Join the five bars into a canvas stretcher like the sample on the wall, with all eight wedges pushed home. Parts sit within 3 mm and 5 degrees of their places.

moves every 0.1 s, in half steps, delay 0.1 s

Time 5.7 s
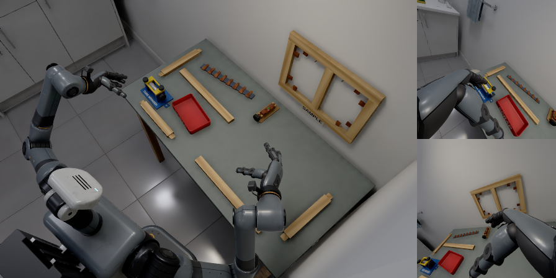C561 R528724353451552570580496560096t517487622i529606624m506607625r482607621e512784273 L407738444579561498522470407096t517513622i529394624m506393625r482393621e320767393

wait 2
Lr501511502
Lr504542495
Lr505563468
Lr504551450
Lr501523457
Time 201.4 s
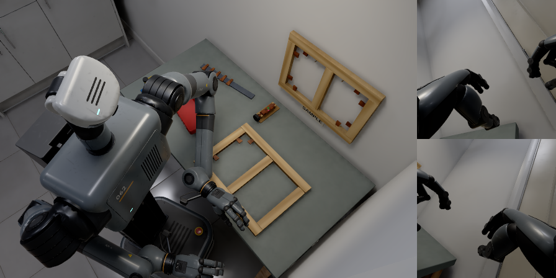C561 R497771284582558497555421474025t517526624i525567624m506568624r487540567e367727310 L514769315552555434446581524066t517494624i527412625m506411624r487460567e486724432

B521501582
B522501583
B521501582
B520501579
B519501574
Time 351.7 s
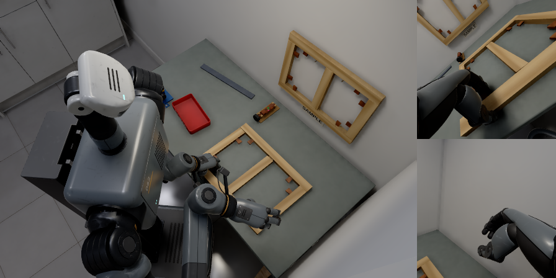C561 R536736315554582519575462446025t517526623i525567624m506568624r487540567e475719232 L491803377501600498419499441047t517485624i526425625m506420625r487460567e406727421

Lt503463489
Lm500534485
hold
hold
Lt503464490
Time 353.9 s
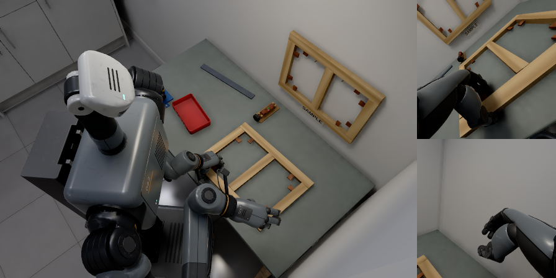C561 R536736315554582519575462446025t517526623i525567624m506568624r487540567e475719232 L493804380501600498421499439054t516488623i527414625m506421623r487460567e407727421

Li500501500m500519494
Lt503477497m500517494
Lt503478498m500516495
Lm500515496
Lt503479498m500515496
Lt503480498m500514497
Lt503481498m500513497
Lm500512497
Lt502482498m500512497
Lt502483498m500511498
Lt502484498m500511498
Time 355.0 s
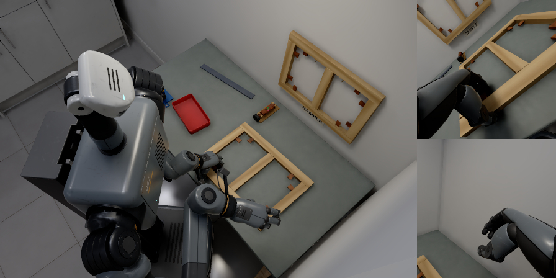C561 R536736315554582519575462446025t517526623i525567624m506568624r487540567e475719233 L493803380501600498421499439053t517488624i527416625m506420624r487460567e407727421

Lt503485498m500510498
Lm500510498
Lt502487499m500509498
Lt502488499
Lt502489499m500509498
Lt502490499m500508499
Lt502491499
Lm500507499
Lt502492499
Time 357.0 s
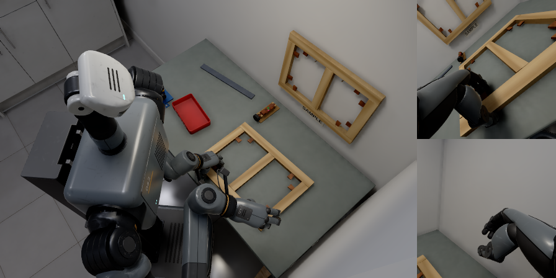C561 R536736315554582519575462446025t517526623i525567624m506568624r487540567e475719232 L493804380501600498421499439057t518489623i527414625m506417624r487460567e407727421

Lt499503500m500497500
Lt499503500m500497500
Lt499503500
Lt499501500i500501500m500500501
L500486500t500503500i500498500m500498500
L500466500t500502500m500498500e496494507
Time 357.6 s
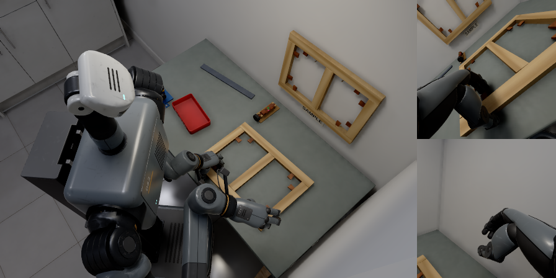C561 R536736315554582519575462446025t517526623i525567624m506568624r487540567e475719232 L493804380501600498421499439063t517493623i527413625m506414624r487460567e407727421

L500454500e496492509
L500452500e492490506
L500464500
L500484500
hold
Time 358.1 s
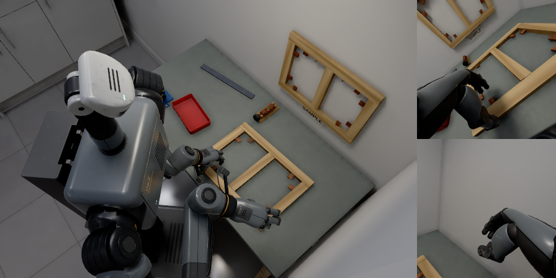C561 R536736315554582519575462446025t517526623i525567624m506568624r487540567e475719233 L493793380501600498421499439066t517494623i527411625m506412624r487460567e405725423

hold
R489538520503492497500 L541500516t500496500i500503500m500503500
R476576539506484491500e479518501 L583498533502498500500t500494500i500505500m500505500
R474590545509482488500e481518503 L598496538502496500500t500494500i500505500m500505500
R474590545511480488500e482518508 L597496540t500495500i500505500m500505500
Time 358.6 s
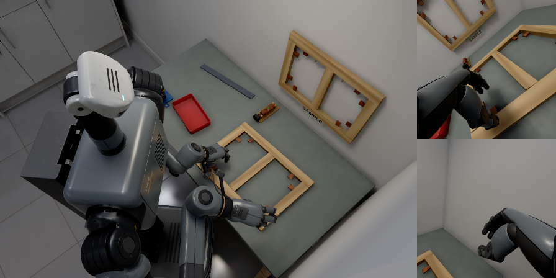C561 R533744320556580523577461449025t517526623i525567624m506568624r487540567e473721233 L502792383501600498421500438061t517491623i527414625m506414624r487460567e410729422

R472590547509480488500e485522513 L593498539500498500500t500496500i500505500m500505500e566530506
R470590546509482488500e491524520 L593496539500496498500t500496500i500502500m500502500e571528505
R472588547509482488500e493526527 L593496541t500487499i500506500m500506499r500500498e569524503
R474586547510482486500e496528532 L593496541500496500500t500499500i500501500m500501500r500499500e572522501
R475588545508482485500e499530539 L595496542t500503500e574518502
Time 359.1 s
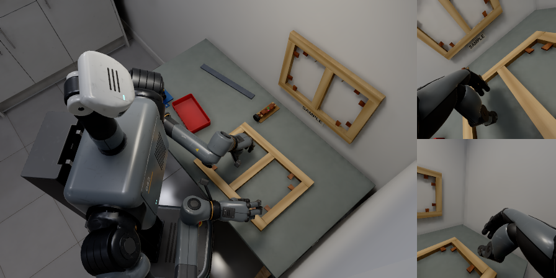C561 R525768333559570540580455460025t517526623i525567624m506568624r487540567e470728238 L528791394501600499423500436046t517483623i527420625m506421624r487460566e429738423

R475588543508484485500e499530545 L593498541502498499500i500499500r500500501e574512502
R476586539507486487500e498530551 L586500537502498499500e570508501
R480578532507488489500e498526549 L574502533500498498500e560504498
R489556518 L543512519500498498500e535502498
R497536505500498498500 L515520506
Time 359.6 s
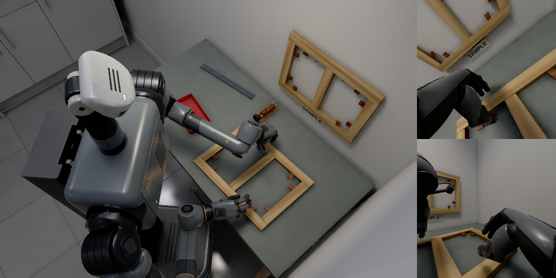C561 R519791345561558554578447467025t517526623i525567624m506568624r487540567e469736251 L553791405501600499425500434048t517486623i526421625m506421624r487460567e448741423

R498516500 L500514500
hold
hold
hold
hold
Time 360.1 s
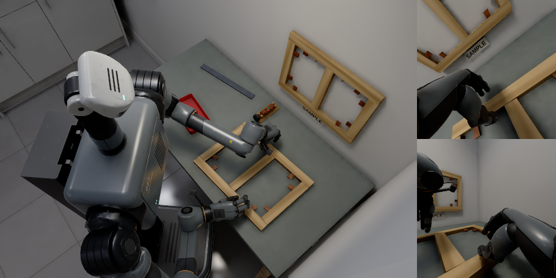C561 R518796346562557554578446468025t517526623i525567624m506568624r487540567e469738254 L554794405501600499425501434048t517486623i526421625m506421624r487460567e450741423

R500508500 L499508504
R500516500 L499518506498502500500
R500516500 L499522506
R500512498 L499524504
L500526502
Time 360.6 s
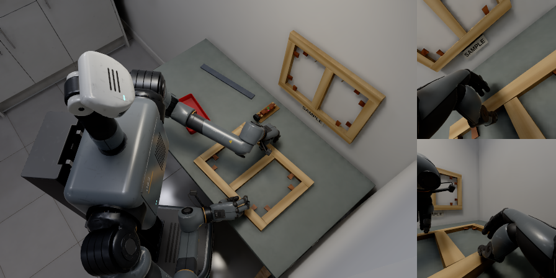C561 R518798346561557555578446468024t518527623i525567624m506568624r487540567e468738255 L554797406502600498424500435048t517486623i526421625m506421624r487460567e449741423

Rt498498501 L500524500
R502504499t497497501 L500516500
Rt496496501
Rt496495501
Rt495494501 Lt500497500i500503500m500503500
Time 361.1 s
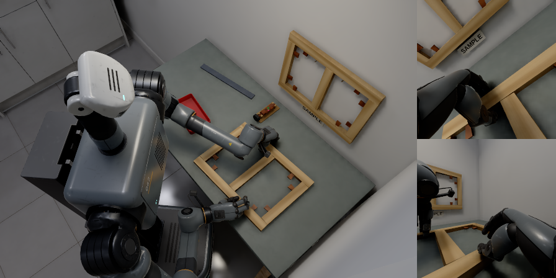C561 R518799346561557555578447468021t519529623i525567624m506568624r487540567e468738255 L554802407502600498424500435048t517486623i526421625m506421624r487460567e449742422

Rt495493501 Lt500491500i499508500m500508500
Lt500488500i499512500m500512500
Rt495492501 Lt500495500i500505500m500504500
Rt494492501 Lt501493499i500503499m500502499r500500499
Rt494491501 Lt502479494i499509497m500508496r500500497
Lt503467488i499516495m500515494
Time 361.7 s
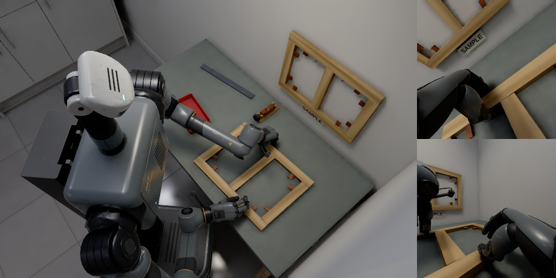C561 R518799346561557555578447468022t518529623i525567624m506568624r487540567e468738255 L554802407502600498424500435032t517478624i526429625m506429625r487460567e449742422

Rt494490501 Lt503467488i499517495m500515494r500500497
R502506499 Lt504466488i498519495m500518494r500500497
Rt494489501 Lr500500497
Rt494489501 Lt504467487r500500497
Rt494488501 Lt504468488i499517495m500516494r500500497
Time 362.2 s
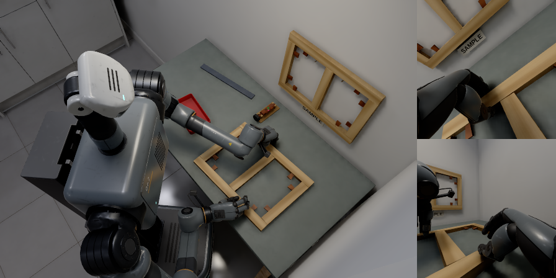C561 R518799346561557555578447468022t518528623i525567624m506568624r487540567e468738255 L554802407502600498424500435029t516475623i526430624m506430624r487460562e449742422

Rt493488501 Lt504470490i499516496m500515495
Lt504472491i499515496m500514495r500499498
Rt493487501 Lt503474491i499514496m500513495r500499498
Lt503475492
Rt493487501 Lt503476493i499513497m500512496r500499499
Rt493486500
Rt493486500 Lr500499499
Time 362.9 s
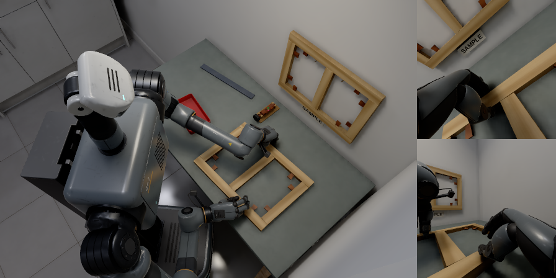C561 R518798347562557555578447468023t517527623i525567624m506568624r487540567e468738255 L554802407502600498424500435029t517476623i526430625m506430624r487458557e449742422

Rt493486501 L502500500
hold
L502500500
Rt493486501
hold
Rt493485501
Lt503475492
L498500501
L495500505
L494500507t503474492i499514496
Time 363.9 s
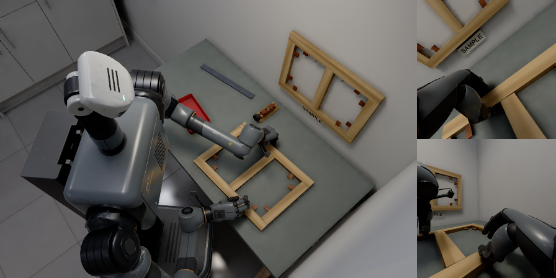C561 R518798346562556555578447467024t517527623i525567624m506568624r487540567e468738255 L554802407502600498424500435029t517476623i526430625m506430624r486458556e449742422

L493500504
Rt493484501 L493500504
hold
hold
L500500500
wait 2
Rt494484501
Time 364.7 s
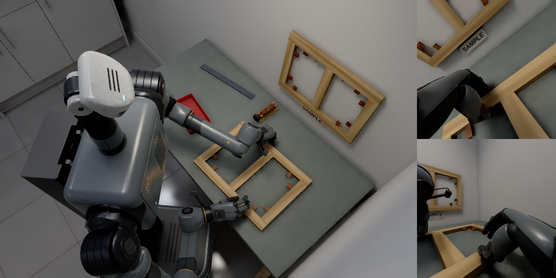C561 R518798346562556555578447467024t517526623i525567624m506568624r487540567e468738255 L552802408502600498424500435030t517476623i526430625m506430624r486458556e447741423

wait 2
Lt502486497i499507498m500507498
Lt501500500i500501500m500501500
Lt500501500i500499500m500499500
Rt494485501 Lt500501500i500499500m500498500
Lt500501500i500498500m500498500
Lt500502500i500497500m500498500
Lt500505500i500496500m500496500r500501504
Lt500504500m500498500r500501505
Lt500502500i500499500r500501505
Lt500502500i500498500m500498500r500501506
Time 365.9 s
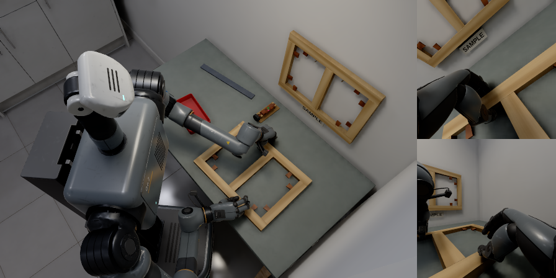C561 R518798346562556555578446467024t517526623i525567624m506568624r487540567e468738255 L552802408502600498424500435041t517482624i526424625m506425625r487459560e447741423

Lt500503500i500497500m500497500r500501505
Lr500501504
Li500499500
L502496500r500500501
L502472500
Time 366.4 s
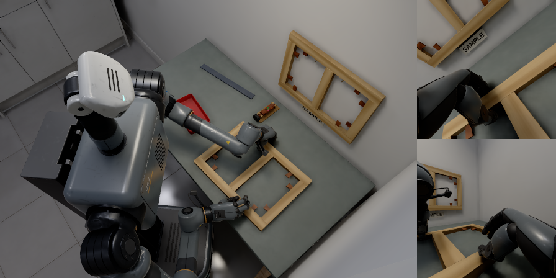C561 R518798346562556555578446467024t517526623i525567624m506568624r487540567e468738255 L552802408502600498424500435047t517485623i526422625m506422625r487460566e447741423

L500448500
L500454500
L502470500
L502486500
Rt493486500
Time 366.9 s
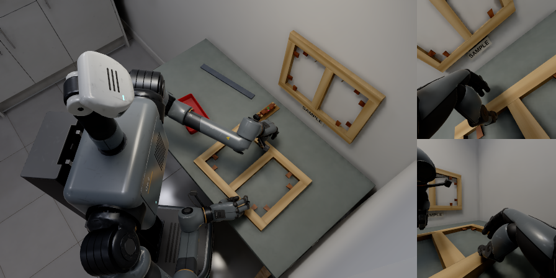C561 R518798346562556555578446467024t517526623i525567624m506568624r487540567e468738255 L552792408502600498424500435047t517485623i526422625m506422625r487460567e447740424

hold
L500502500
Rt493486501
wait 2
R499486496498500501500 L511490488499498485500e496500501
R504460493498502501500 L525478475499496471500
R519440482498508501500t496491500 L526472471498496465500
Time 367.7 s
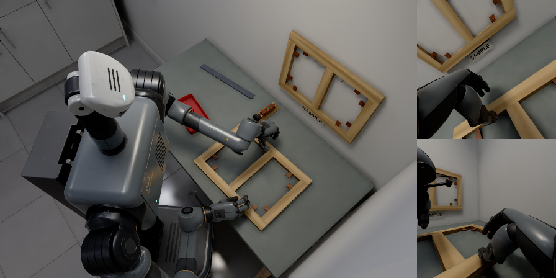C561 R518796346561558554578447468033t512518624i525567624m506568624r487540567e468738254 L554790407509600498425506434047t517485623i526422625m506422625r487460567e446740424

R538434472498512501500t503506500e512478470 L524472471498494465500
R564452473500516502500t506511500e518482486 L523474473498494465500
R584472475500520500500t505511499e519492505 L527476474498496465500
R577476470498522500500t503507499e514494503 L527476474496496466500
R554472456500522500500 L527476476496494466500
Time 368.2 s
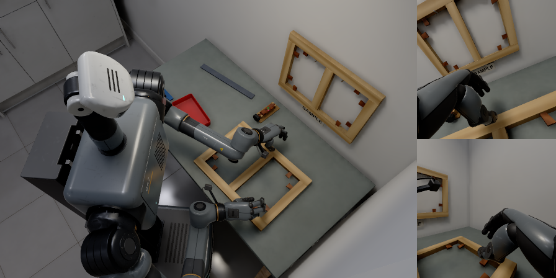C561 R534783339568559544574447457026t516524624i525567624m506568624r487540567e472734249 L562782399541591498434528430047t517485623i526422625m506422625r487460567e443742420

R520466435500520498500t501501500 L523474475496494464500
R493462420500522498500 L523474473496496464500
R479458410500522498500e472480448 L524474471496496464500
R477460416501520496500e474476448 L525476473496496464500
R487478452501512496500e482486471 L527478476496498466500
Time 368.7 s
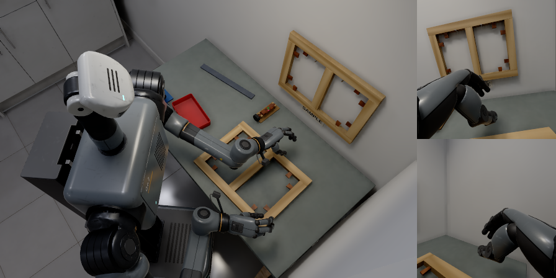C561 R536773318576558530563447443025t517526623i525567624m506568624r487540567e468730239 L570774391569573498450545426047t517485623i526422625m506422625r487460567e444744414

R497494487 L526478480495498470500
R500500500 L518484484497498477500
L511490490498498485500
L503494495498500491500
L500498498
